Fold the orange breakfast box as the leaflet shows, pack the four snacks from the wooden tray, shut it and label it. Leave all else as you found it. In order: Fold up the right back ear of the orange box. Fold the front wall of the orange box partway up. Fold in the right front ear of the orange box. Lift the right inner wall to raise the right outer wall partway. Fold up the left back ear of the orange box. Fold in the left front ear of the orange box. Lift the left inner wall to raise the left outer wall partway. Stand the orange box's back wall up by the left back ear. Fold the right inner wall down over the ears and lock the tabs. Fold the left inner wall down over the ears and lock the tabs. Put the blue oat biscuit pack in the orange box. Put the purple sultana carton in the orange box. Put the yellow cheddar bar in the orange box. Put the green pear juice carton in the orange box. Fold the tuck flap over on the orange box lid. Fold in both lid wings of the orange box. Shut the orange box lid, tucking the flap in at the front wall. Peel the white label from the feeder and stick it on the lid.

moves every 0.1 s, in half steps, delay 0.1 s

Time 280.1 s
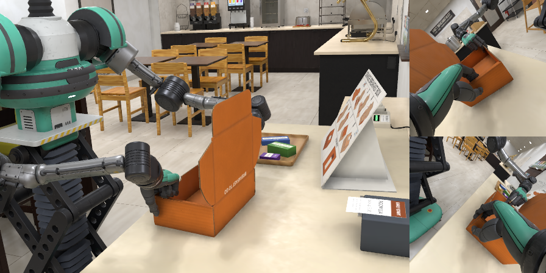C516 R465612486503598519523481595010t517538623i526571625m508554626r490544555l478541550e380572462 L511610533481594471551535579008t516456623i524431625m505433626r490457556l478458551e470568613

hold
hold
hold
hold
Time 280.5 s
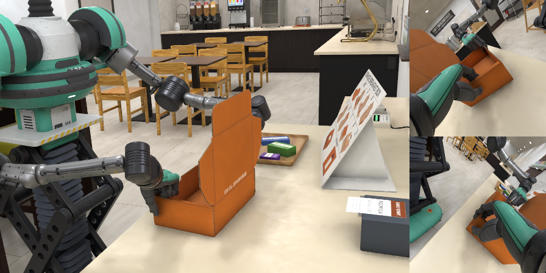C516 R465612486503598519523481595010t517538623i526571625m508554626r490544555l478541550e380572462 L511610533481594471551535579007t516455623i524432624m505433626r490457556l478458551e470568613

Lt508470483
hold
hold
hold
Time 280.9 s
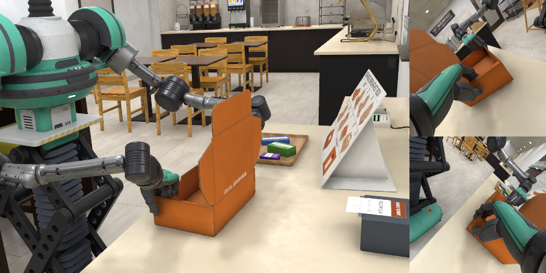C516 R465612486503598519523481595010t517538623i526571625m508554626r490544555l478541550e380572462 L511610533481594471551535579007t517455623i524432624m505434626r490457556l478458551e470568613

hold
hold
hold
hold
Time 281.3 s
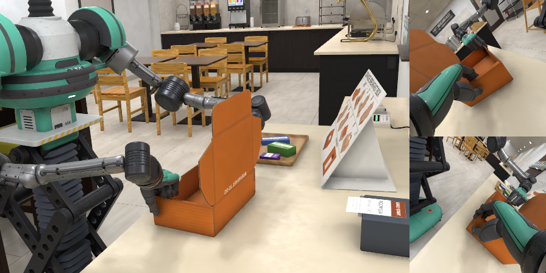C516 R465612486503598519523481595010t517538623i526571625m508554626r490544555l478541550e380572462 L511610533481594471551535579007t517455623i524432624m505434626r490457556l478458551e470568613

hold
hold
hold
hold
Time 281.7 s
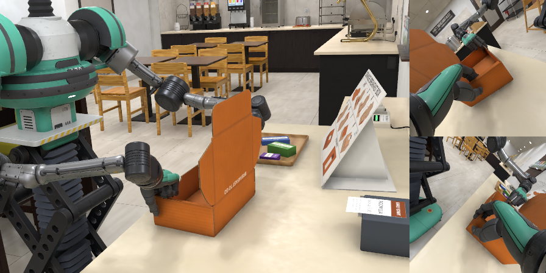C516 R465612486503598519523481595010t517538623i526571625m508554626r490544555l478541550e380572462 L511610533481594471551535579006t517455623i524433624m505434626r490457556l478458551e470568613

hold
hold
hold
hold
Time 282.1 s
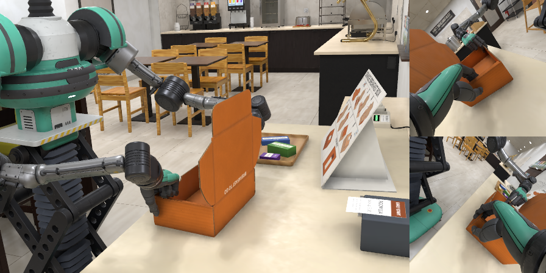C516 R465612486503598519523481595010t517538623i526571625m508554626r490544555l478541550e380572462 L511610533481594471551535579006t517455623i524433624m505435625r490457556l478458551e470568613

hold
hold
hold
Lt508471484m499513494
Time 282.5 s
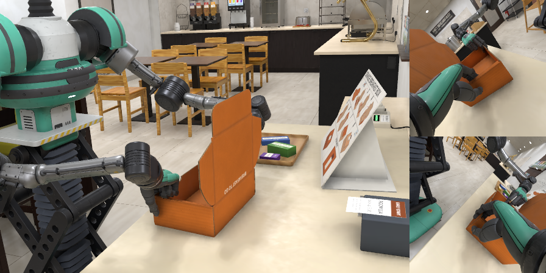C516 R465612486503598519523481595010t517538623i526571625m508554626r490544555l478541550e380572462 L511610533481594471551535579004t517454623i524434624m505436625r490457556l478458551e470568613

Lt507477488i499512496m500510496
L497500493502500498500t503491497i500505499m500504499
L493500491507502495500t500501500i500499500m501500500
L490500488516504490500t500501500m500499500
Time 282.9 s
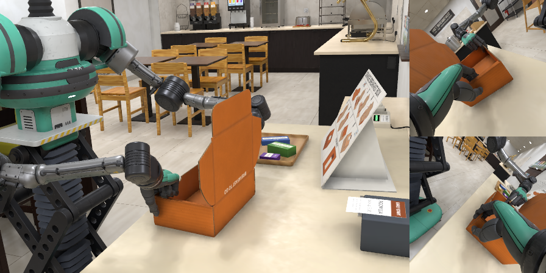C516 R465612486503598519523481595010t517538623i526571625m508554626r490544555l478541550e380572462 L511610533482595473552532579007t516457624i524434624m505436625r490457556l478458551e470568613

L486498487523506486500t501500499i500498500m500498500
L482498489530510479500t501499499i500497500m500497500
L477500490537514472500t502502499i500494501m500495500r500501501l500500501
L477502490542516469500t502510499i500493501r500502504l500502504
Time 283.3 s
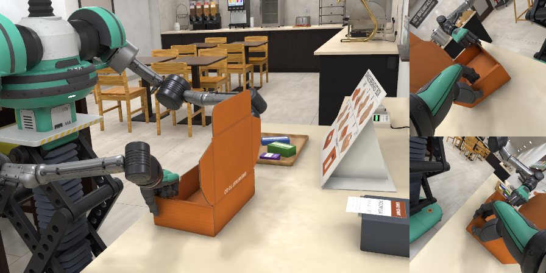C516 R465612486503598519523481596010t517538623i526571625m508554626r490544555l478541550e380572462 L508610532495600492560509579018t514464625i524430624m505433625r490457556l478458551e472566613

L477504492544516467500t502511499i500496501m501498500l500501503
L481510493538516470500t501511499m501501500r500502506l501502505
L485516495531514475500t499505500i500502500r500500504l500500503
L490522496519510483500t499500500i500503500r500500504l500500503
